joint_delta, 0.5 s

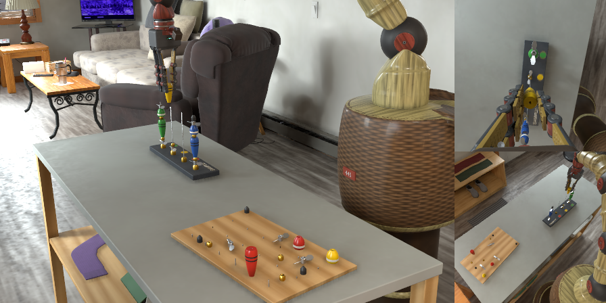R joints 37 34 18 65 0 62 39, 605 -433 250, 0 0 -100, -97 -24 0, 22. Torso joints 287. Base. Camera 1149 1339 628, -37 -88 -31, -92 39 -3

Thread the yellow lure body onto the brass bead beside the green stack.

R497496508510500486503478
